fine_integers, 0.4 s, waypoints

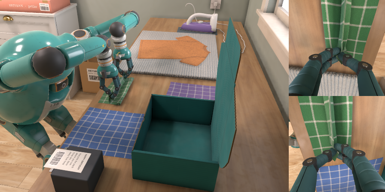R 420 29 799, 12 4 -99, 97 21 13, 0, tips 0 -8 145, 12 0 146, -12 2 146. L 379 229 795, 13 3 -99, -97 -20 -14, 0, tips 0 10 145, 12 0 146, -12 -1 147. Base. Camera 953 -783 1382, -36 77 -53, 91 42 0
41952,2916,79866,19251,23853,1654,0,0,-843,14504,1152,50,14646,-1151,217,14647,37928,22908,79498,-23465,19124,-1266,0,0,1030,14492,1152,29,14631,-1152,-142,14653,0,0,0

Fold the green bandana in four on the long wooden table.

41727,2922,79565,19265,23909,1521,0,0,2144,12602,1151,-2384,13158,-1151,-2225,13231,37753,23048,79198,-23617,19075,-1220,0,0,-2001,12586,1151,2401,13114,-1152,2304,13125,2,1,1
